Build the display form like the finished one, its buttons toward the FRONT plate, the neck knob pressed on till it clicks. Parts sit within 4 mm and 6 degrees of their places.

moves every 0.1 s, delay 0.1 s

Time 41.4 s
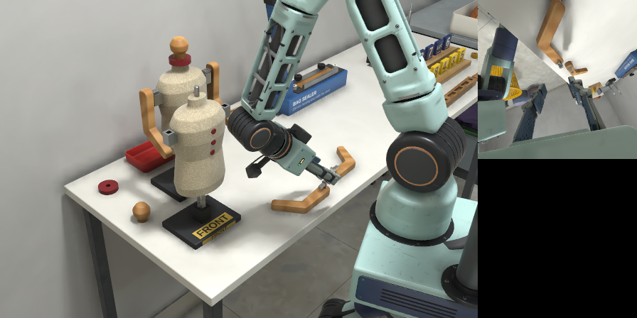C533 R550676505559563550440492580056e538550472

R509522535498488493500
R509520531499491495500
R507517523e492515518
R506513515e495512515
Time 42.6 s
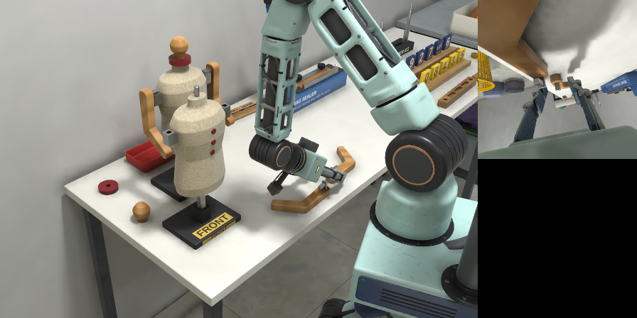C533 R558691524556559559427500569052e530563485

R504508504
hold
hold
R500499500500500500460
R500500500500500500460
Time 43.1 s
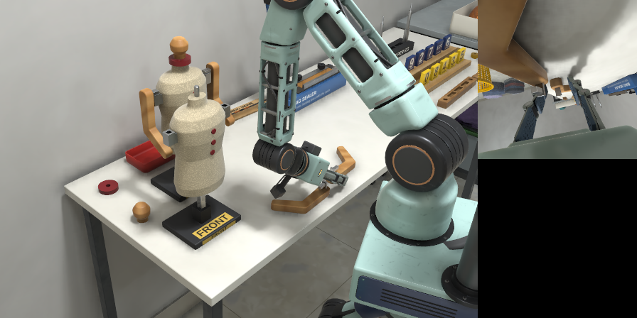C533 R559694526556559559427500569052e528566487

R500500500500500500460
R500500500500500500460
R500500500500500500469
hold
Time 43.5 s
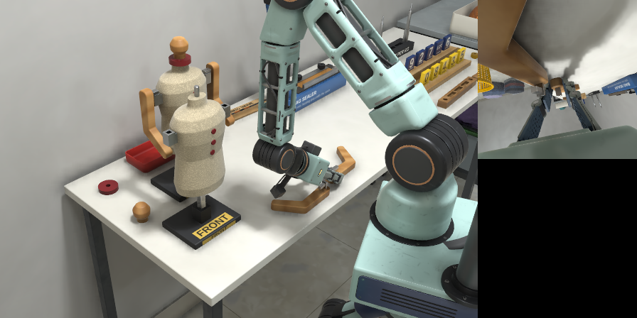C533 R559694526556559559427500569026e528566487

hold
hold
hold
hold
R500486501501501501500
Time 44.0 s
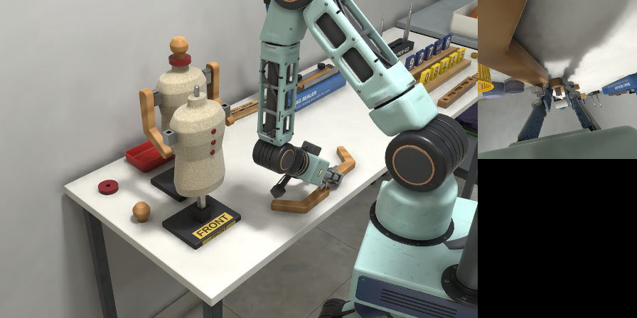C533 R559694526556559559427500569026e528566487

R501473502503503503500
R502470503506508506500
R502474504509512507500
R502478503510513508500
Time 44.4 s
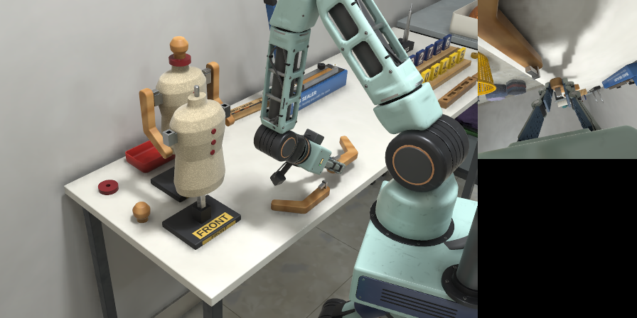C533 R560684527556559558433491574026e537556482

R502482503510513509500
R501483503510513509500
R500484502510513509500
R500484501510513509500
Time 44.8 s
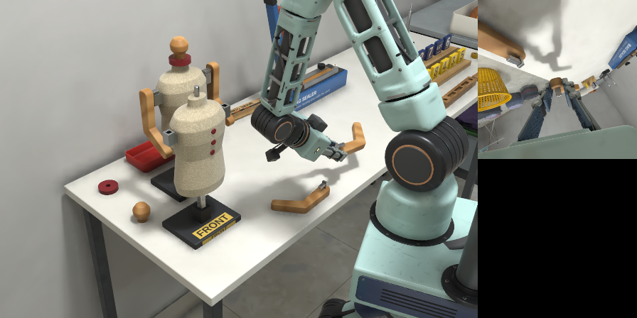C533 R560676528560559555452472583026e542551477

R500484501510513509500
R499484501510513509500
R498485500510512509500
R498486499509512509500
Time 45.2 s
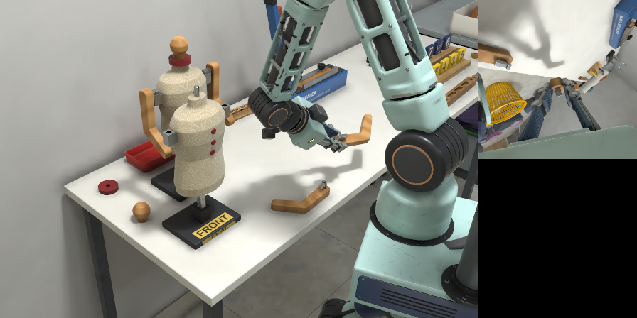C533 R560670528562559552471456585026e546548474

R497486498509513509500
R496487497510513509500
R495488496510513509500
R494488495510513510500
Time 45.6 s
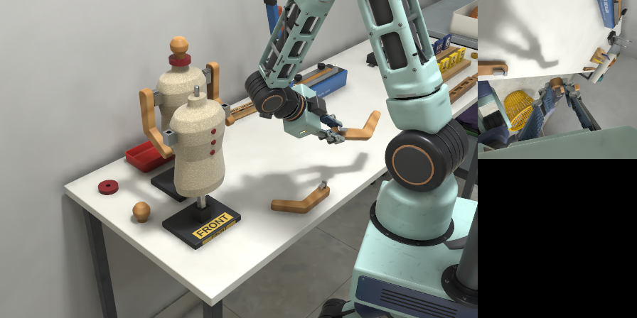C533 R558663527563561548497440580026e551544469

R493488494509513510500
R492489493509513509500
R490490493510513509500
R489490492510513509500
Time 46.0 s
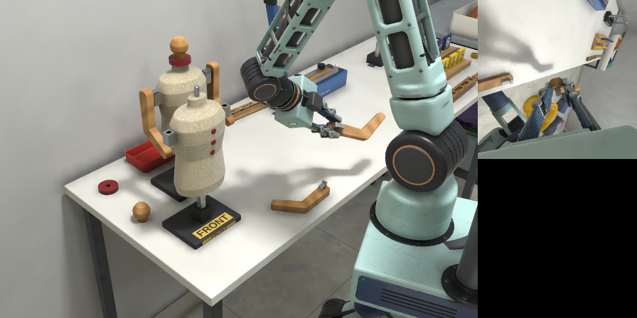C533 R555658524563564545522431568026e554542465

R489490490509513510500
R488490490509512510500
R487490490509513509500
R486490490509513509500
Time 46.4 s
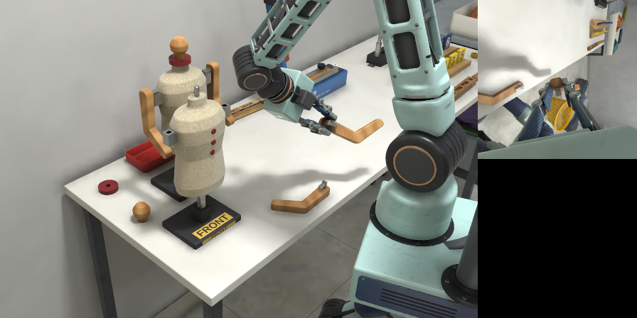C533 R551655521561567542542427554026e556540462

R484490490509513510500
R484490489509513510500
R482490489509513509500
R482488490509513509500
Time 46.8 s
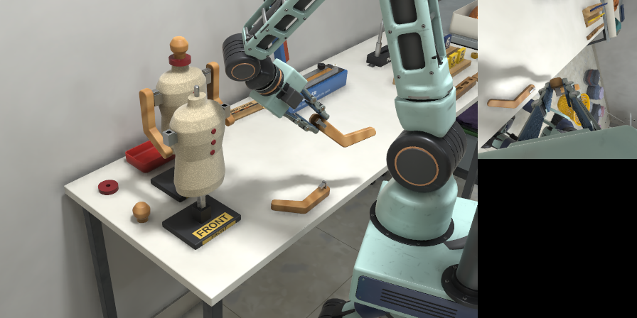C533 R543650516559570539564429531026e557539459

R481488490509512510500
R481487490509513510500
R479486490509513510500
R478485491509513509500
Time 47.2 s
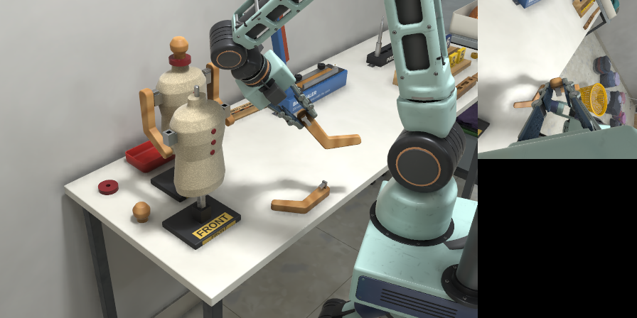C533 R534644511556574538577437507026e559539456

R477485491509513509500
R476484492509513510500
R476483492509513510500
R476482493510513510500
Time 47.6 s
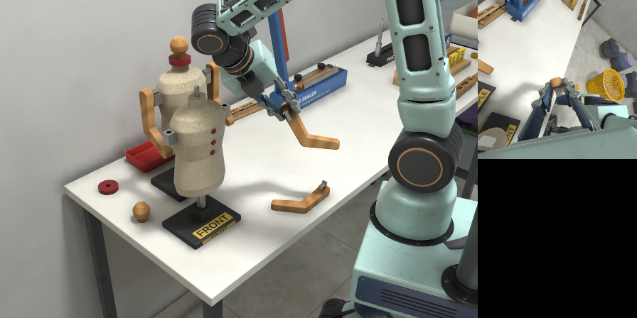C533 R524637507553576537585450483026e558539455

R476483493510513510500
R477483494509512510500
R477483495509512510500
R478485495509513509500
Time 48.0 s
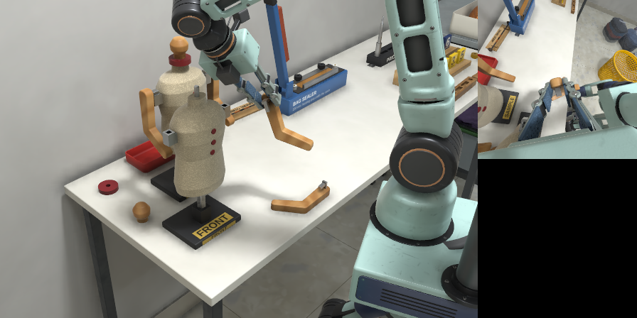C533 R515630505548579539586465463026e557539454

R478486495509513510500
R478488496509513510500
R480489497508512510500
R480491497508511509500
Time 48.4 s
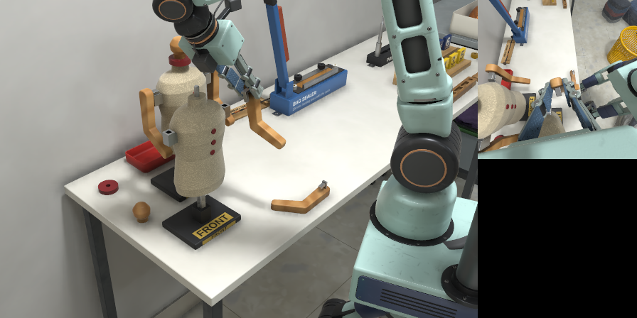C533 R506624502544580540581484443026e554539454

R482495497507509507500
R485502498504506505500
R489508499502503503500
R494507499
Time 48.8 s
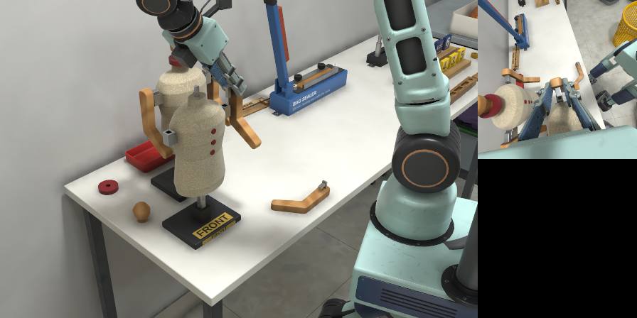C533 R498622501541581542573498432026e551541454

hold
hold
hold
R501501500
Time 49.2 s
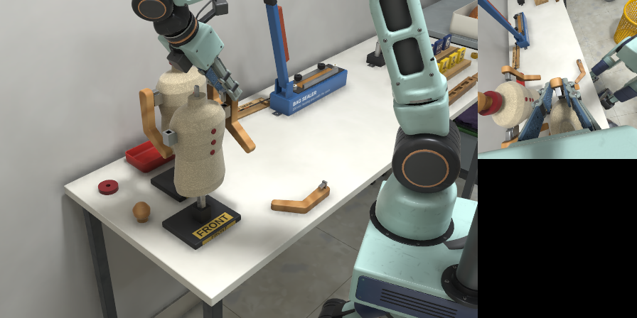C533 R496624501541581542572499431026e549541454

R502503500
R502504500
R502505500
R501505500
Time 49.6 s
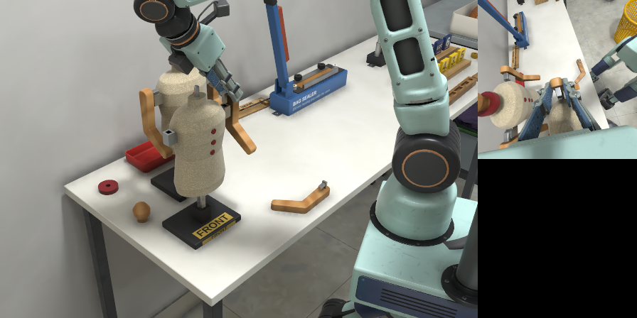C533 R497625501541581542572499431026e549541454

R500505500e499501504
R499505500
R500506500
R500506500499500499500
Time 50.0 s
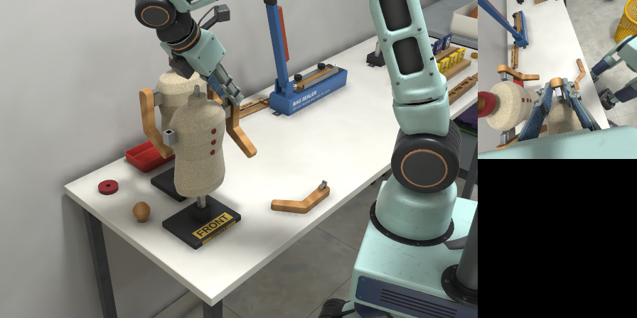C533 R497628501541581542572499431026e549542455

R500505500
R499505501498500498500
R499505500498500498500
R499504500498500498500
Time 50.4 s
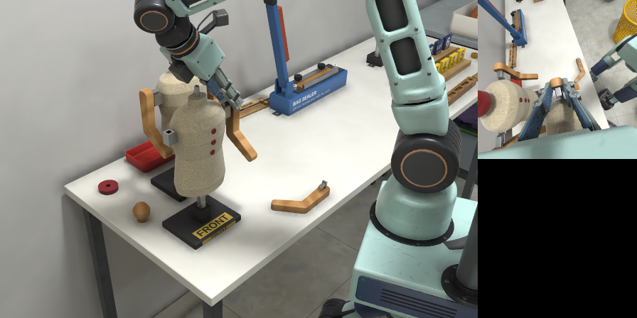C533 R497630501542581541572497431026e547542456

R500502500
hold
hold
hold
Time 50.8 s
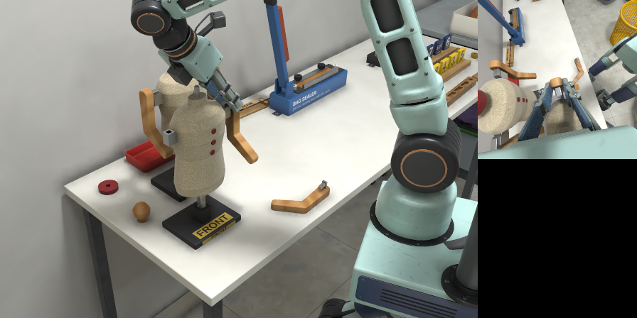C533 R497631501544581539572494431026e546543457

R500500500500500500523
hold
hold
hold
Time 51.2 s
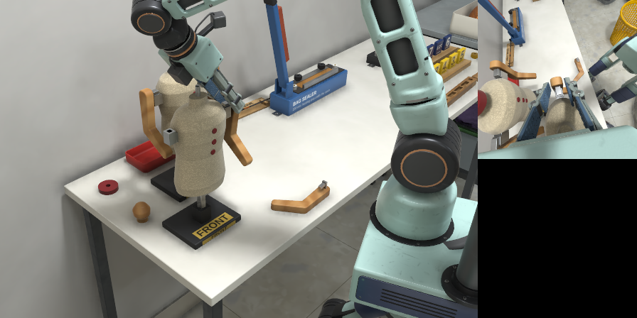C533 R497631501544581539572494431042e546543457

hold
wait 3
R502494503498500502503
R505490507495500504500
R512497512490501507500
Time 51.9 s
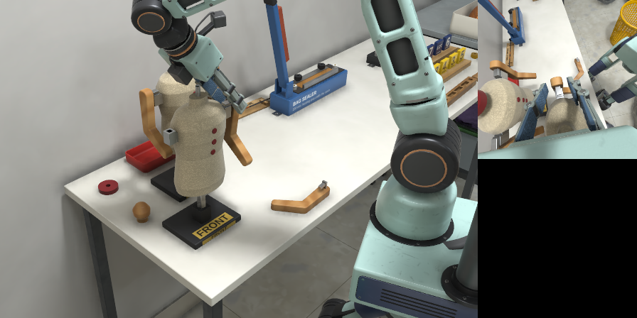C533 R497629502542582538572494431052e549542457

R518510516486501510500
R522518520485501512500
R524522521485500512500
R526526520485500512500
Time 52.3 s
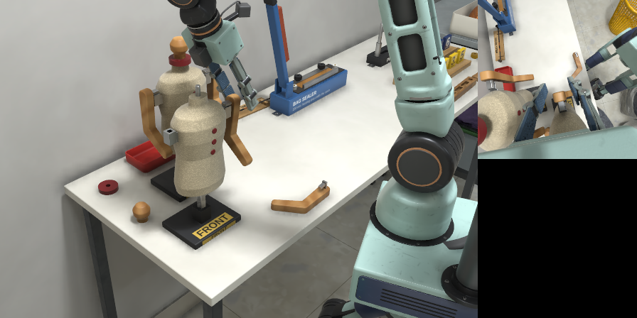C533 R504633508531592522572492432052e557539458

R526528519486501512500
R525528516486501512500
R524528512486501512500
R524529509487501512500
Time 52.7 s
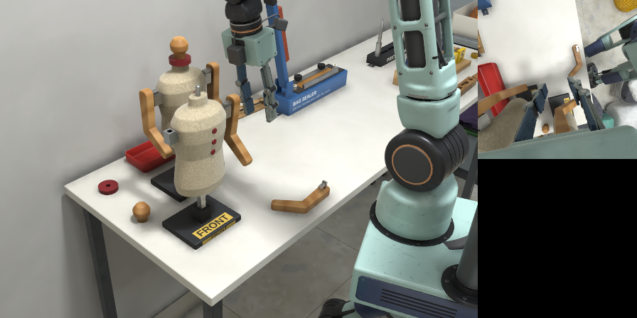C533 R515645516514599500574490433052e563539462

R524528507487500513500
R523527505487500513500
R524527503486500513500
R525526502487500513500
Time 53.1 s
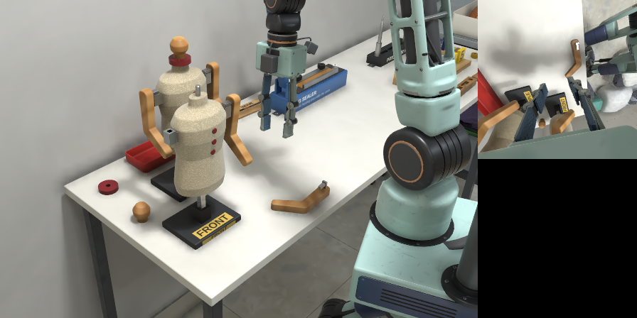C533 R526658520492597478575491434052e565541473

R526524501487500513500
R528523500487501513500
R530522501487501513500
R531520501488500514500
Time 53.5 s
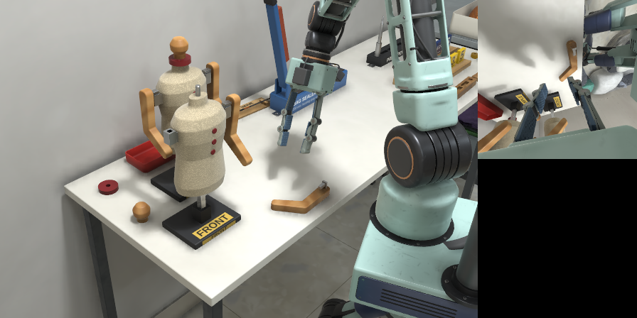C533 R536668520475589461576493435052e568546485

R532520501488500514500
R530520500488501514500e527530542
R527519498488501514500e529533540
R521519497490500512500e525533533
